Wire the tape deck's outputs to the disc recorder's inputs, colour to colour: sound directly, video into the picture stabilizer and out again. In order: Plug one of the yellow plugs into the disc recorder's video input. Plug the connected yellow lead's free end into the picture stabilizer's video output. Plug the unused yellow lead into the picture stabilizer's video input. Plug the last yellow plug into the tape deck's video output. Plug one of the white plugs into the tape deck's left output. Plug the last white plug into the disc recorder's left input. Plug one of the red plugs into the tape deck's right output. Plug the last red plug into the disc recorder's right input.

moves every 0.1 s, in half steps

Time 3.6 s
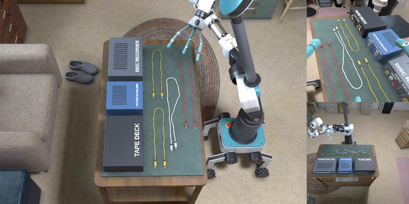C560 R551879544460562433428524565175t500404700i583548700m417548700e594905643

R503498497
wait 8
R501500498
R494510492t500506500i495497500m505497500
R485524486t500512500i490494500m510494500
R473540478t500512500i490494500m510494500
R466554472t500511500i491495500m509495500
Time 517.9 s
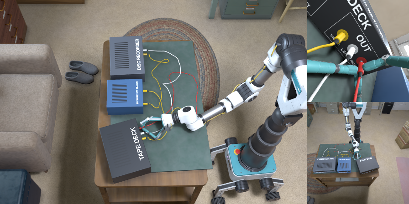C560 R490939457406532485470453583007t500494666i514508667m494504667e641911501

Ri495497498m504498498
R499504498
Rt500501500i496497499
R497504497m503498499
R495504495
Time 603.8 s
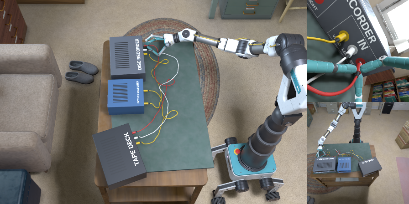C560 R495938602405531493479453586007t500491665i510506665m492506666e643894562

R495500495
R493500494
R491500494
R489500495
hold
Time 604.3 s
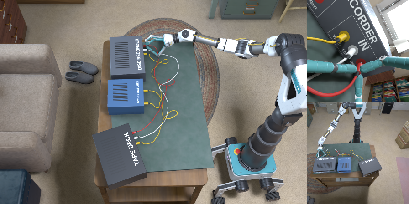C560 R494939602405531494479453585007t500491665i510506664m492506666e642894562

hold
R495496495
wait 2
R489494493t500510495i490494496m512492493
R482494491i489494495m513491492
hold
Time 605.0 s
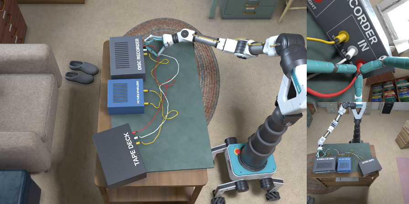C560 R493939602405531493479453585007t500491665i509505664m492506666e640894562

R484494491
hold
hold
hold
hold
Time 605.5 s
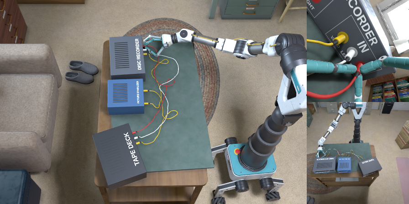C560 R492939601405531493479453585007t500491665i509506664m492506666e639893561

R495494495
hold
hold
hold
hold
R504494495
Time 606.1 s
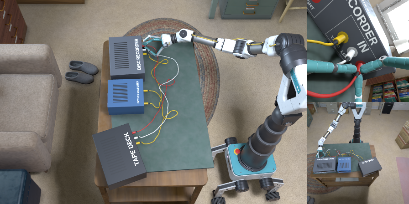C560 R491939601405531493479453585007t500491665i509506664m492506666e639893561

R507494496
hold
R507494496
hold
hold
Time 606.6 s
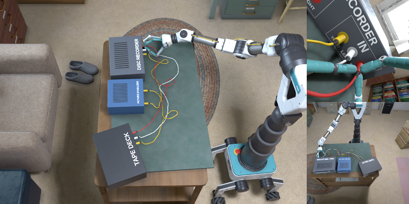C560 R492939601405531493479453585007t500491666i510506665m492506667e640893561

hold
Rt500509495i490494495m511492493
R503492497t500502498i496498498m504496497
R505490497t500495501i503501501m496501500
R507490498t500492502i505503502m493503501
R517488498t500493502i506504503m493503501
